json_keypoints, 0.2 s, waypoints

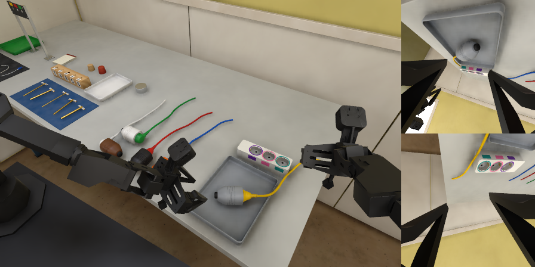R 510 -283 1005, 68 23 -70, -31 95 1, 66. L 317 -32 939, 58 -46 -67, 55 83 -9, 66. Camera 16 -218 1480, 62 36 -70, 49 -87 -2
{"right": {"points": [428.6, -310.8, 1088.5, 523.4, -323.9, 1004.4, 496.4, -242.3, 1005.1]}, "left": {"points": [247.8, 23.4, 1020.4, 340.9, 3.8, 935.7, 293.5, -67.1, 943.2]}}

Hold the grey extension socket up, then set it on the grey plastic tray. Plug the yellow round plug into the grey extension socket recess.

{"done": true}
